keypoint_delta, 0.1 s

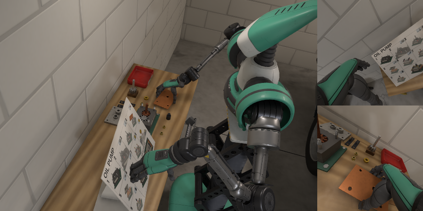R 162 1115 1304, -7 99 -11, -91 -2 42, 89, tips 16 -5 124, 21 99 126, 4 99 125, -12 99 122, -28 93 108. L 68 790 554, 0 100 0, 100 0 -9, 96, tips 15 12 123, 21 -106 124, 4 -106 125, -13 -107 122, -28 -104 102. Base. Camera 1132, 7 67 74, 99 -11 0

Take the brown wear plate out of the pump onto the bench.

R500500500505500498497500502t500499500i500503500m500502500r500502500l500504498 L500500500
